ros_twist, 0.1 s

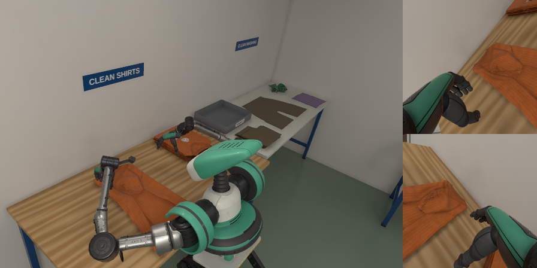R 559 -181 1025, 0 1 -100, 94 34 0, 96, tips 15 -13 123, 21 106 124, 4 107 125, -12 107 122, -28 104 102. L 558 214 1017, -1 0 -100, -94 34 1, 47, tips 15 -16 124, 21 -78 125, 4 -78 126, -13 -78 121, -27 -80 109. Base. Camera -363 821 1964, 49 -70 -51, -77 -63 11

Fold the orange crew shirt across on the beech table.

right_twist: {linear: {x: 0.000, y: 0.000, z: 0.000}, angular: {x: 0.00, y: 0.00, z: 0.00}}
right_gripper: {position: 0.096}
right_thumb: {thumb_x: 0.000, thumb_y: 0.000, thumb_z: 0.000}
right_index: {index_x: 0.000, index_y: 0.000, index_z: 0.000}
right_middle: {middle_x: 0.000, middle_y: 0.000, middle_z: 0.000}
right_ring: {ring_x: 0.000, ring_y: 0.000, ring_z: 0.000}
right_little: {little_x: -0.006, little_y: 0.011, little_z: 0.001}
left_twist: {linear: {x: 0.000, y: 0.000, z: 0.000}, angular: {x: 0.00, y: 0.00, z: 0.00}}
left_gripper: {position: 0.047}
left_thumb: {thumb_x: 0.000, thumb_y: 0.000, thumb_z: 0.000}
left_index: {index_x: 0.000, index_y: 0.000, index_z: 0.000}
left_middle: {middle_x: 0.000, middle_y: 0.000, middle_z: 0.000}
left_ring: {ring_x: 0.000, ring_y: 0.000, ring_z: 0.000}
left_little: {little_x: 0.000, little_y: 0.000, little_z: 0.000}
cmd_vel: {linear: {x: -0.172, y: 0.014}, angular: {z: 0.00}}
